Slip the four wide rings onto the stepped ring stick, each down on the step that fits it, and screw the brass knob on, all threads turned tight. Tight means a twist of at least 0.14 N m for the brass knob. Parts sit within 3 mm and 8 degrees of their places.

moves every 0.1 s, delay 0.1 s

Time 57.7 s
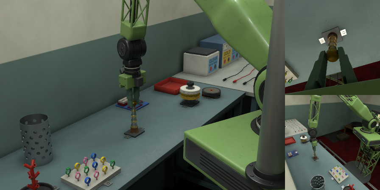C522 R490649582500600500570500572025e509475554

R500500500500494500500
R500500500500480500500
R500500500500467500500
R500500500500461500500
R500500500500459500500
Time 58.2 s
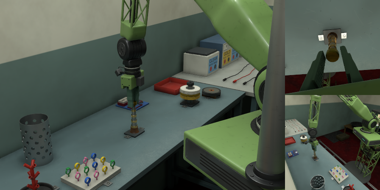C522 R490649582500600500540500592035e509475554

R500500500500459500500
R500500500500460500500
R500500500500460500500
R500500500500459500500
R500500500500459500500
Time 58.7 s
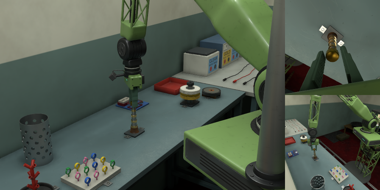C522 R490649582500600500466500594035e509475554

R500500500500459500500
R500500500500460500500
R500500500500460500500
R500500500500459500500
R500500500500459500500
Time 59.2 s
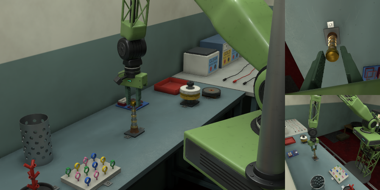C522 R490649582500600500410500544035e509475554

R500500500500460500500
R500500500500460500500
R500500500500459500500
R500500500500459500500
R500500500500459500500
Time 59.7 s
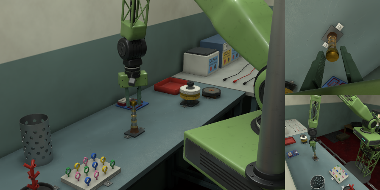C522 R490649582500600500405500469035e509475554

R500500500500459500500
R500500500500460500500
R500500500500460500500
R500500500500459500500
R500500500500459500500
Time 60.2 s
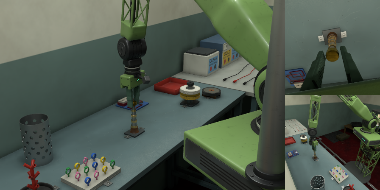C522 R490649582500600500446500416035e509475554

R500500500501460500500
R501500500501460500500
R500500500500459500500
R500500500500459500500
R500500500500460500500
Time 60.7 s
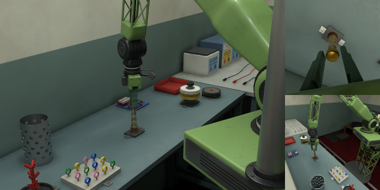C522 R490649582500600500527500404035e509475554

R500500500500460500500
R500500500500459500500
R500500500500459500500
R500500500500459500500
R500500500500460500500
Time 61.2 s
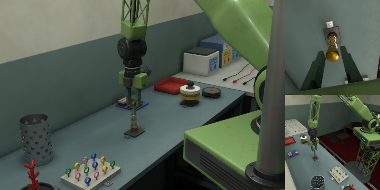C522 R490649582500600500586500449035e509475554

R500500500500460500500
R500500500500465500500
R500500500500477500500
R500500500500490500482
R500500500500500500500
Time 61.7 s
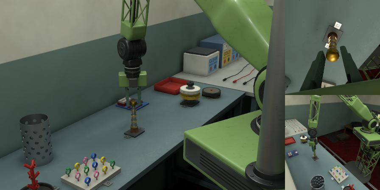C522 R490649582500600500600500505035e509475554

R500500500500511500500
R500500500500526500500
R500500500500537500500
R500500500500541500500
R500500500500541500500
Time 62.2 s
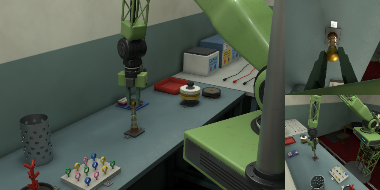C522 R490649582500600500596500472026e509475554

R500500500500541500500
R500500500500541500500
R500500500500541500500
R500500500500541500500
R500500500500541500500
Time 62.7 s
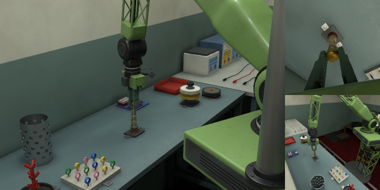C522 R490649582500600500543500409025e509475554

R500500500500541500500
R500500500500541500500
R500500500500541500500
R500500500500541500500
R500500500500540500500
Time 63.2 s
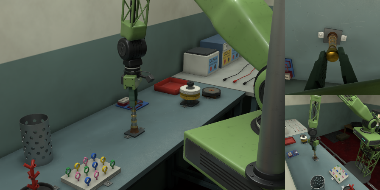C522 R490649582500600500467500405025e509475554

R500500500500540500500
R500500500500541500500
R500500500500541500500
R500500500500541500500
R500500500500541500500
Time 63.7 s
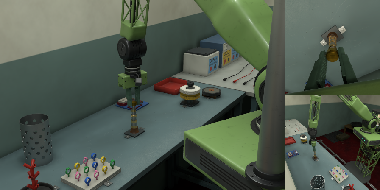C522 R490649582500600500411500454025e509475554

R500500500500541500500
R500500500500541500500
R500500500500541500500
R500500500500541500500
R500500500500541500500
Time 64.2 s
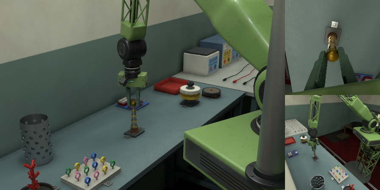C522 R490649582500600500404500529025e509475554

R500500500500541500500
R500500500500541500500
R500500500500541500500
R500500500500541500500
R500500500500541500500
